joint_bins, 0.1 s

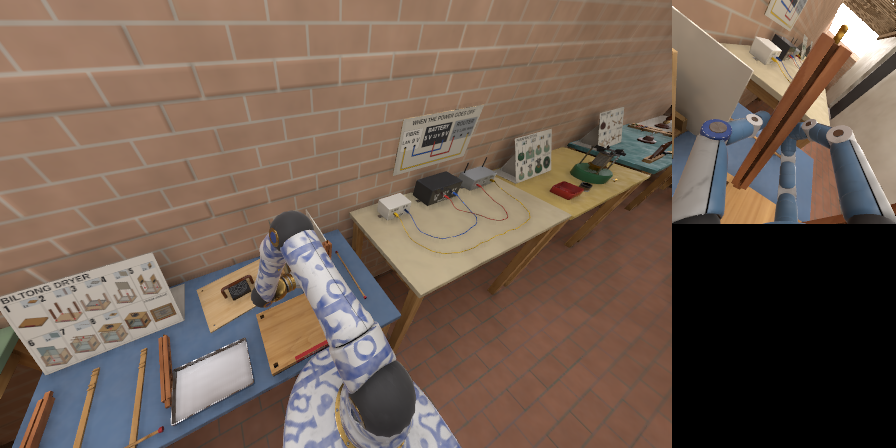R joints -4 62 19 108 90 -96 74, 502 -102 934, 19 -97 -17, -98 -21 7, 17, tips 0 -26 147, 6 10 140, -6 10 140. Torso joints 585. Base. Camera 15 112 1616, 66 -35 -67, -47 -88 0

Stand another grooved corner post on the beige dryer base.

122 134 123 119 133 127 129 3 128 129 127 127 127 128 129 127 128 128 128 128 128
